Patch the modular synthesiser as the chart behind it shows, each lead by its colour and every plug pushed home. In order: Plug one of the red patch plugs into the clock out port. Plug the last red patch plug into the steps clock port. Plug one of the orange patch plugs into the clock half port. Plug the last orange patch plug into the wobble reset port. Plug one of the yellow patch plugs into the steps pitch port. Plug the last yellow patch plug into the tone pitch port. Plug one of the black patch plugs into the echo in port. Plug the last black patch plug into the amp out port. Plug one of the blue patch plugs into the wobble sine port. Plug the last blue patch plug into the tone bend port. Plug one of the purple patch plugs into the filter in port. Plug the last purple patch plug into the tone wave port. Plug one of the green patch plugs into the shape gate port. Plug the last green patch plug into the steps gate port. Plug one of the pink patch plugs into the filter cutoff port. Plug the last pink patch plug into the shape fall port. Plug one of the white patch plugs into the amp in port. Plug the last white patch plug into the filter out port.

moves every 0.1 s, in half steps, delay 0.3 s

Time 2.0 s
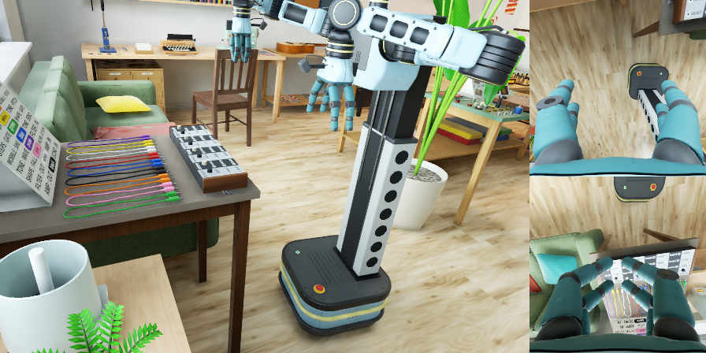C527 R481549574500600500530500405008t519487629i519512629m481512629r481488629e508507645 L542558449500600500470500595112t519566631i519434631m481434631r481566631e616517435

R503498503t500499500 L502496504
hold
hold
R503498503 L503498503
hold
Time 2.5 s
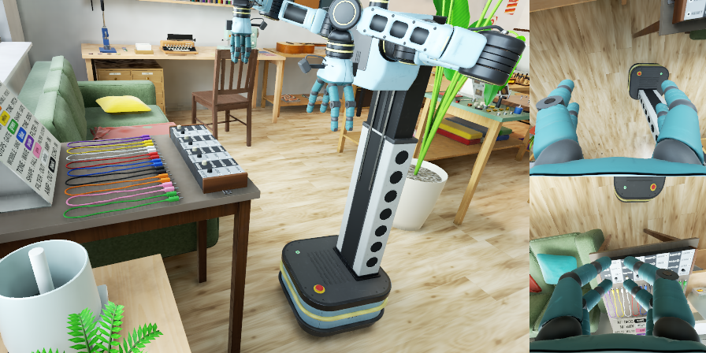C527 R481549574500600500530500405016t519484631i519516631m481516631r481484631e508507645 L543558449500600500470500595112t519566631i519434631m481434631r481566631e616517435

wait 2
B503501501
B511505504
B522511509
B533516513
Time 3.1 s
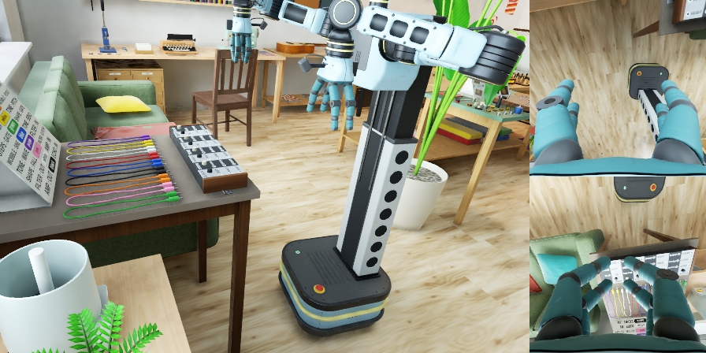C527 R482549574500600500530500405016t519483631i519516631m481516631r481484631e508507645 L543558450500600500470500595112t519566631i519434631m481434631r481566631e616517435

B542520517
B549524520
B553526522
B555527522
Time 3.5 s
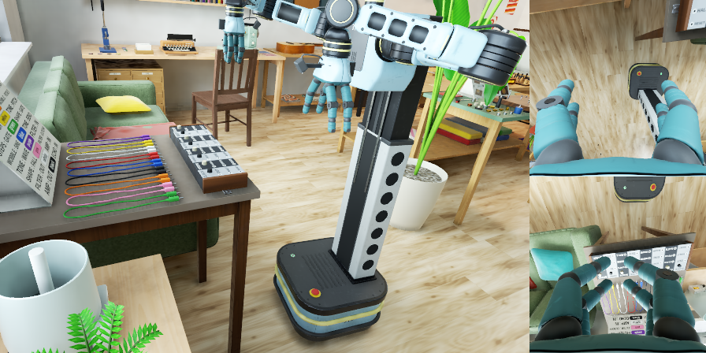C527 R474549564500600500532500405016t519483631i519516631m481516631r481484631e500507637 L538557441499600499467500595112t519566631i519434631m481434631r481566631e612517429

B554526521
B551525520
B545522518
B537518515
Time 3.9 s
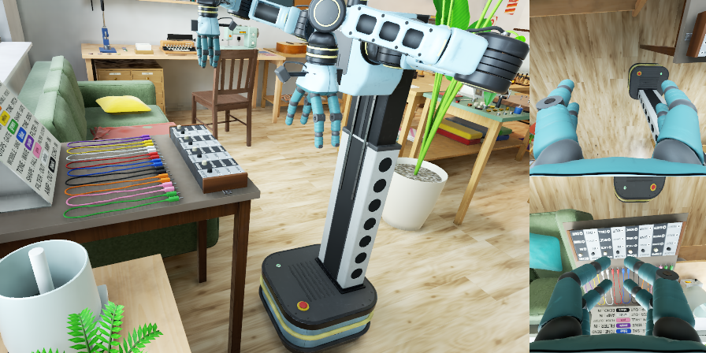C527 R456549538500600500538500408016t519483631i519516631m481516631r481484631e479507614 L528558420500600500462500592112t519566631i519434631m481434631r481566631e604517414

B527513511
B516507507
hold
hold
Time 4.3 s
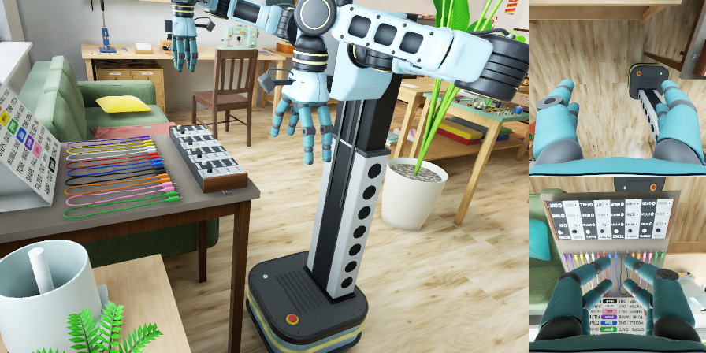C527 R443549517500600500543500410016t519483631i519516631m481516631r481484631e461507593 L521558402500600500457500590112t519566631i519434631m481434631r481566631e597517399

hold
hold
hold
hold
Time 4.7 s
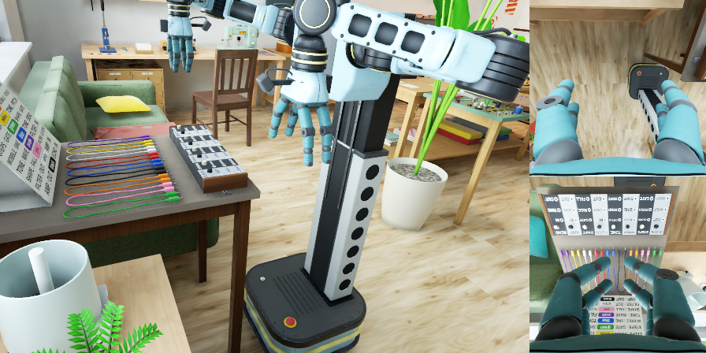C527 R442549515500600500543500410016t519483631i519516631m481516631r481484631e458507589 L521557401500600500456500590112t519566631i519434631m481434631r481566631e596517396

hold
hold
hold
hold
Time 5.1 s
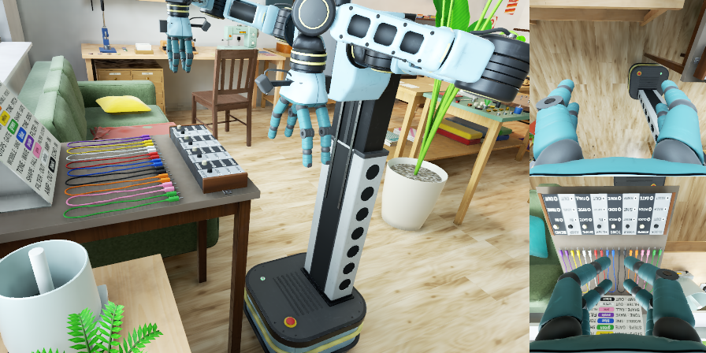C527 R441549514500600500543500410016t519483631i519516631m481516631r481484631e458507589 L520558400500600500456500590112t519566631i519434631m481434631r481566631e595517396

hold
hold
R504502498499500499500
R514508488491500495500
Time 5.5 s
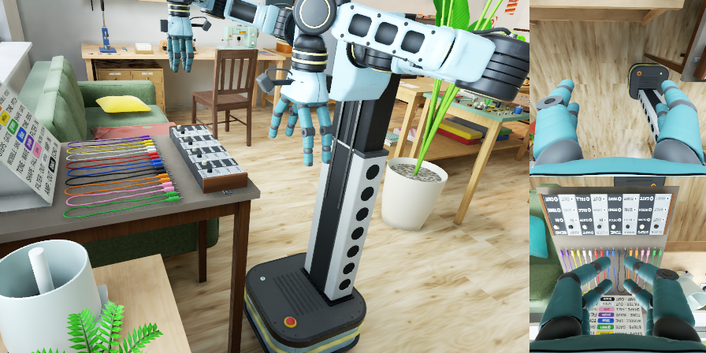C527 R442549515500600500543500410016t519483631i519516631m481516631r481484631e458507589 L520557400500600500456500590112t519566631i519434631m481434631r481566631e595517396

R529518469481498485500
R546528447467498474500
R564534425453500462500e496552507
R580530408440506450500e498568511
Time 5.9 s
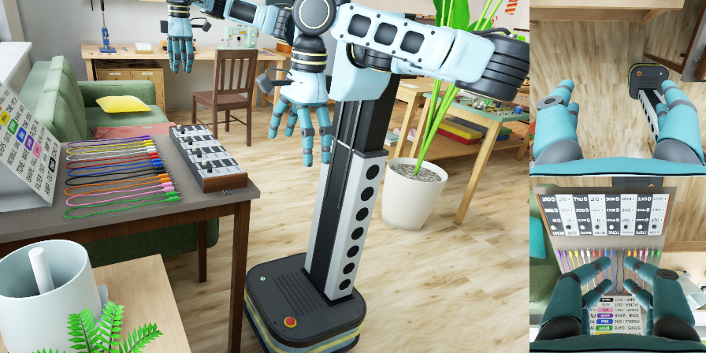C527 R443550513502600498543497410016t519483631i519516631m481516631r481484631e458507589 L520558400500600500456500590112t519566631i519434631m481434631r481566631e595517396

R591518393428514439500e502582513
R591496388421526429500e508590518
R578470390416538420500e517596526
R553446399413552411500e527600533
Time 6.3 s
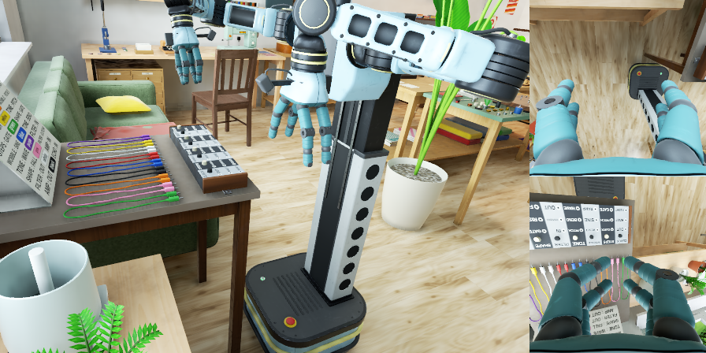C527 R454555500523593472538465415016t519483631i519516631m481516631r481484631e457514589 L520558400500600500456500590112t519566631i519434631m481434631r481566631e595517396

R511430415414566404500e537600540
R462428441421582400500e547596546
R411442472431594398500e557592550
R369472509444604396500e567586554
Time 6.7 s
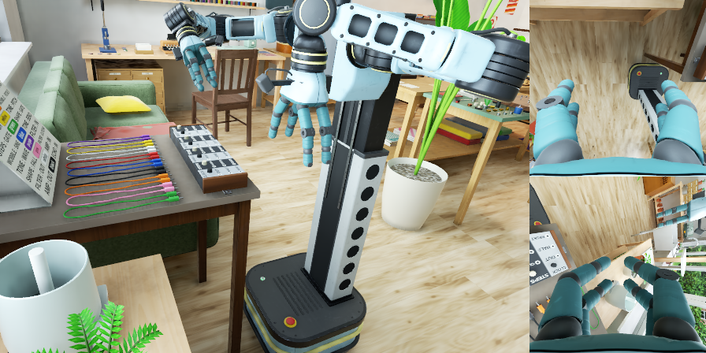C527 R466549480546553429495421438016t519483631i519516631m481516631r481484631e459529593 L520558400500600500456500590112t519566631i519434631m481434631r481566631e595517396

R340514545457610397500
R330558580469612401500
R338600609484612406500
R360632632495606411500
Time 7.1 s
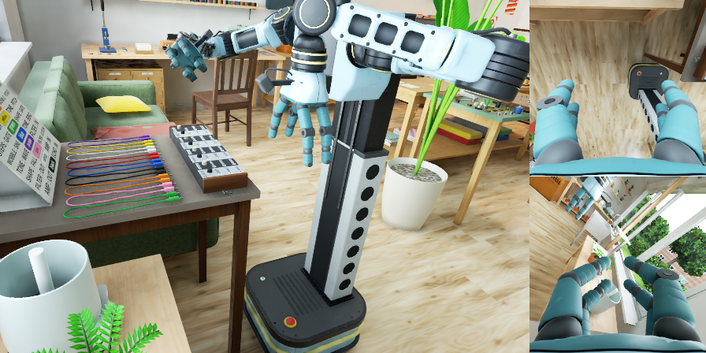C527 R451539475514500401429430490016t519483631i519516631m481516631r481484631e467544600 L520558400500600500456500590112t519566631i519434631m481434631r481566631e595517396

R392650645505600418500e565522547
R425654649514590426500e560514542
R457646643519578436500e552510535
R481630629521564445500e542504528
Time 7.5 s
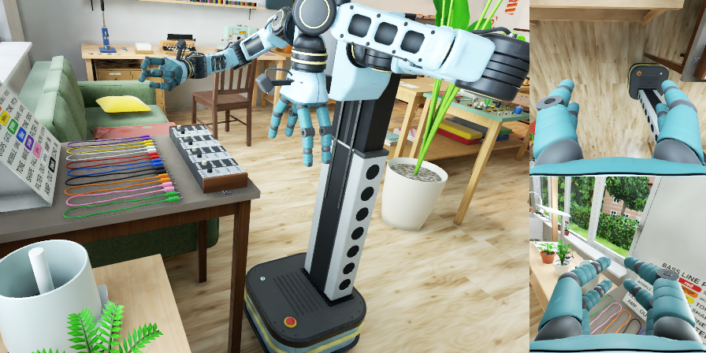C527 R424555492453501412414476546016t519483631i519516631m481516631r481484631e479552610 L520558400500600500456500590112t519566631i519434631m481434631r481566631e595517396

R497606609518550457500e533500523
R504578583514538470500
R505548554511524480500
R505524527
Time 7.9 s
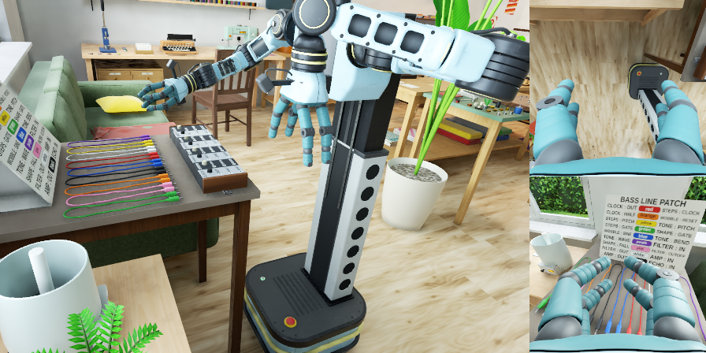C527 R415579515426530440437498577016t519483631i519516631m481516631r481484631e488554616 L520558400500600500456500590112t519566631i519434631m481434631r481566631e595517396

hold
hold
hold
R501500501501500499500t500502500i500499500m500499500r500501500
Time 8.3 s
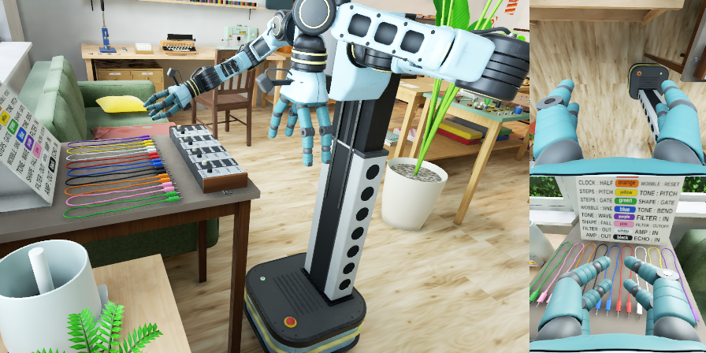C527 R416588524423542452447500585016t519483631i519516631m481516631r481484631e491553619 L520558400500600500456500590112t519566631i519434631m481434631r481566631e595517396

R501512501505498488500
R501524501509494476500
R500530503513490460500
R496530504517488450500
R494528503518488443500
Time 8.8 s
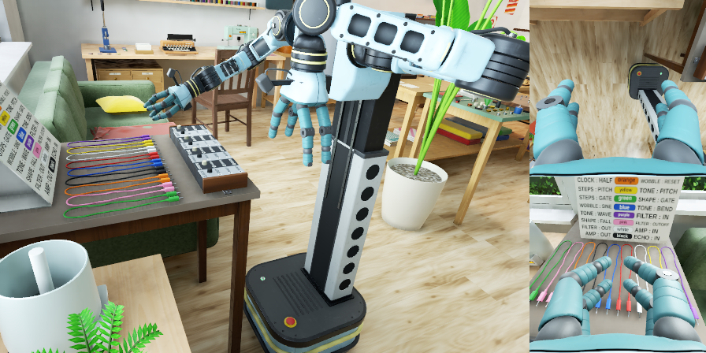C527 R416588524424544453447500585015t519485631i519516631m481516631r481484631e491553619 L520558400500600500456500590112t519566631i519434631m481434631r481566631e595517396

R493528502519490441500
R494528497520494440500
R496528496525500441500
R497528492532506445500
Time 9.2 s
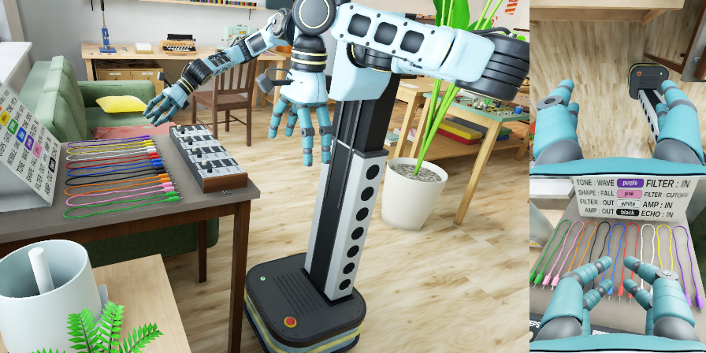C527 R415594525440565454444506582014t519485631i519515631m481515631r481485631e484547617 L520558400500600500456500590112t519566631i519434631m481434631r481566631e595517396

R497530492536508449500
R497532492542510455500
R497534494547510459500
R498538496543508466500
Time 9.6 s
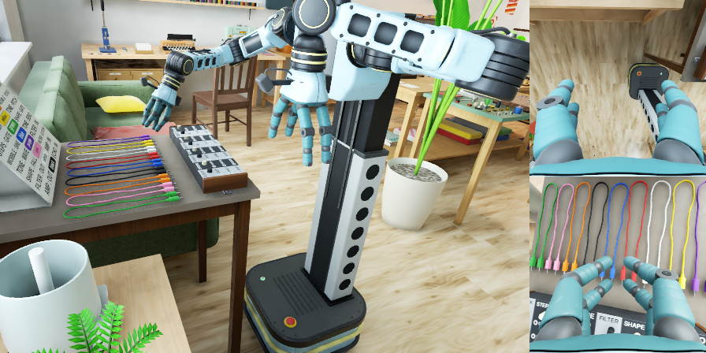C527 R414600525467587464446514583014t519485631i519515631m481515631r481485631e476550608 L520558401500600500456500590112t519566631i519434631m481434631r481566631e595517396

R500538497537506472500
R501528499523504484500
R501514501
hold
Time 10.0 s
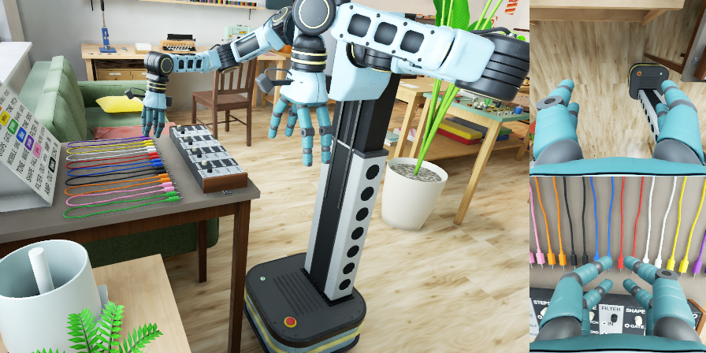C527 R414606524489599488453506588014t519485631i519515631m481515631r481485631e467554591 L520558400500600500456500590112t519566631i519434631m481434631r481566631e595517396

R503500503500500500500
R501500501
hold
hold
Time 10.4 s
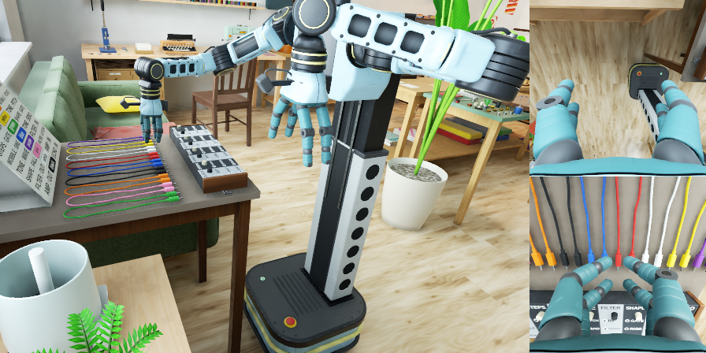C527 R414610524497600498455500589014t519485631i519515631m481515631r481485631e465554584 L520558400500600500456500590112t519566631i519434631m481434631r481566631e595517396

R494520500
R489542498500502500500
R484560496
R484564496
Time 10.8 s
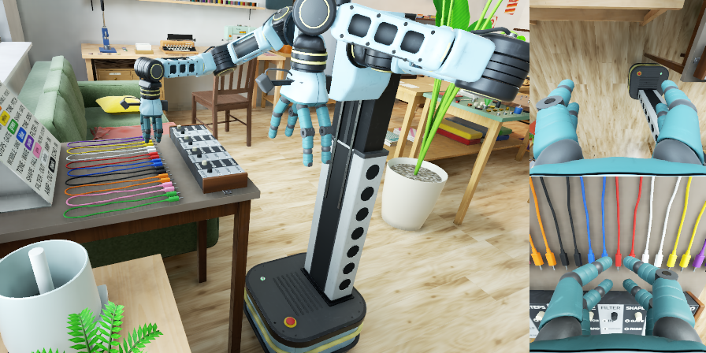C527 R414610523497600498455500589014t519485631i519515631m481515631r481485631e465554583 L520558400500600500456500590112t519566631i519434631m481434631r481566631e595517396

R489556498
R494544497
R499526499
hold
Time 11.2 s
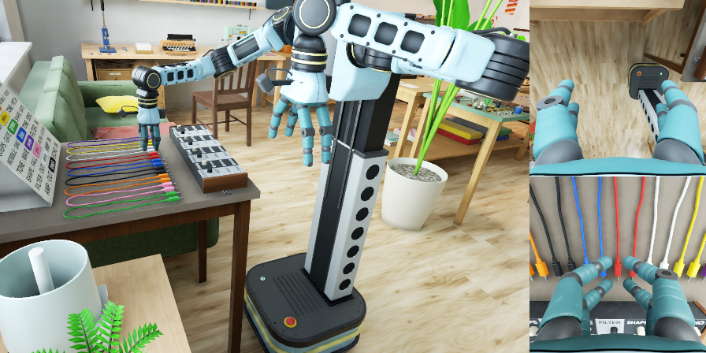C527 R412618523497600499456500590014t519485631i519515631m481515631r481485631e465556579 L520558400500600500456500590112t519566631i519434631m481434631r481566631e595517396

hold
hold
hold
R500502503
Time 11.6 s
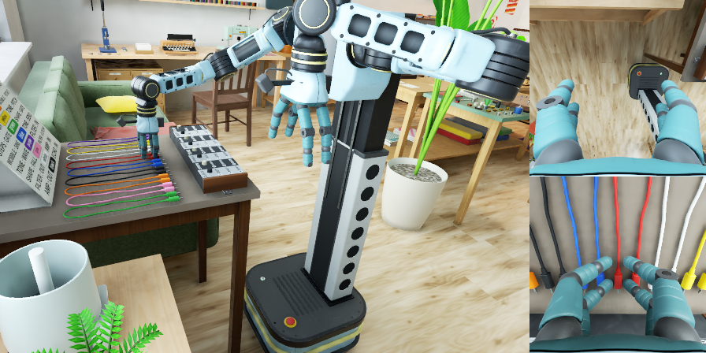C527 R411624522497600498456500590014t519485631i519515631m481515631r481485631e466558577 L520558400500600500456500590112t519566631i519434631m481434631r481566631e595517396

R500506503
R503510503
R503512503
R503514503
R501514501
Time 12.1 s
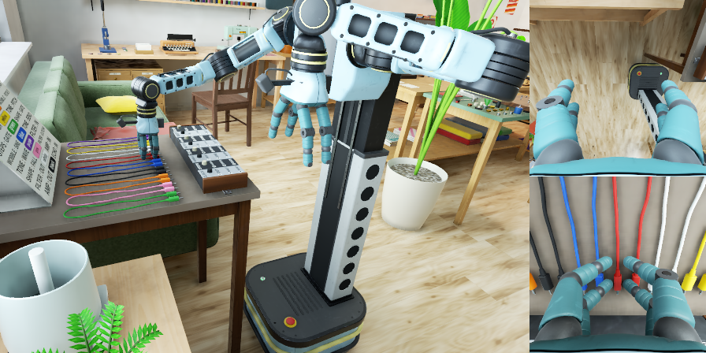C527 R411625522497600498456500590014t519485631i519515631m481515631r481485631e466558577 L520558400500600500456500590112t519566631i519434631m481434631r481566631e595517396

R501514501
R501498501
hold
hold
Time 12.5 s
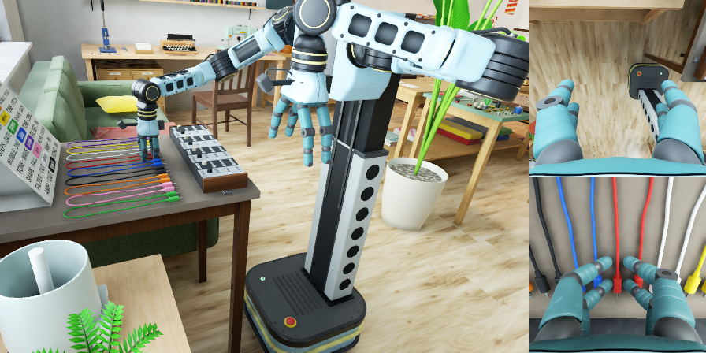C527 R411627522497600498456500590014t519485631i519515631m481515631r481485631e466558576 L520558400500600500456500590112t519566631i519434631m481434631r481566631e595517396

hold
hold
hold
R501508501
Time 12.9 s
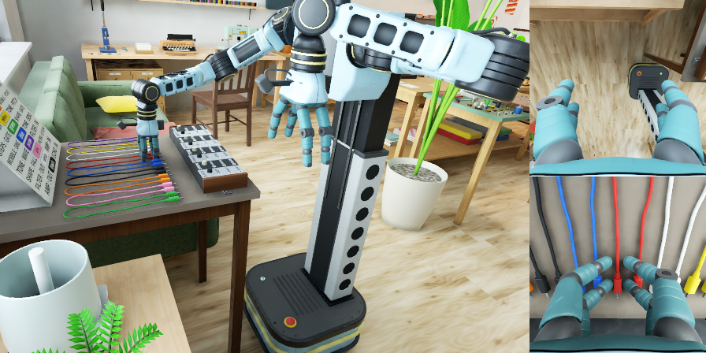C527 R411627522497600499456500590014t519485631i519515631m481515631r481485631e466558576 L520558400500600500456500590112t519566631i519434631m481434631r481566631e595517396

R501516501500502500500t500505500i500495500m500495500r500505500
R501518501
Rt500505500i500495500
R503520503t500505500i500495500m500494500r500505500
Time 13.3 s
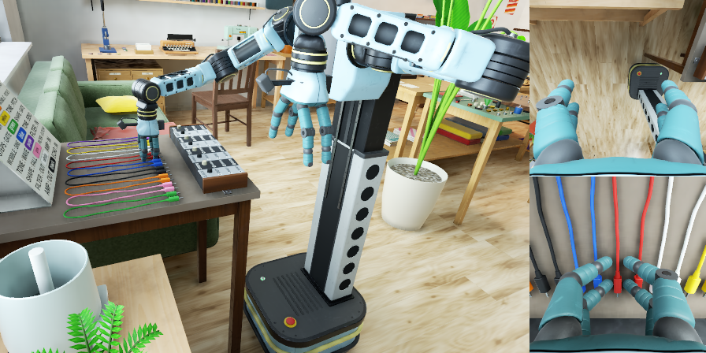C527 R411627522497600498456500590013t519485631i519515631m481515631r481485631e466558576 L520557400500600500456500590112t519566631i519434631m481434631r481566631e595517396

R502520504t500505500i500495500r500505500
Rt500505500i500495500r500506500
Rt500506500i500494500
Rt500507499i500493499m500493499r500502499
